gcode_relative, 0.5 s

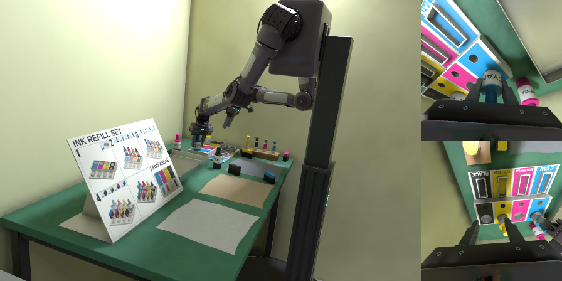R 438 -262 151, 34 4 -94, -9 100 0, 55. L 518 -81 63, 26 -22 -94, 64 77 0, 40. Base. Camera -248 1350 499, 42 -87 -25, -89 -45 9

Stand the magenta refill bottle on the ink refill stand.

T2 G91 G1 X-0.6 Y0.5 Z4.0 A0.0 B0.0 C0.0 S54.5
